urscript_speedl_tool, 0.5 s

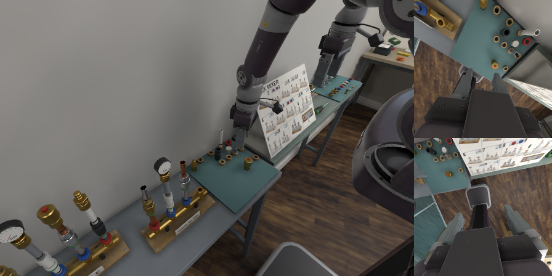R 374 294 638, 0 100 0, 72 0 69, 94. L 122 473 547, 0 100 -1, 38 1 93, 47. Base. Camera 677, 1 65 76, 100 -1 0

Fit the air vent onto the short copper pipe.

speedl(in_tool([0.000, 0.000, 0.000, 0.00, 0.00, 0.00]), a=5) # right
rq_move(0) # right
speedl(in_tool([-0.044, 0.093, 0.142, 0.00, 0.00, 0.65]), a=5) # left
rq_move(127) # left
set_base([0.000, 0.000, 0.000])
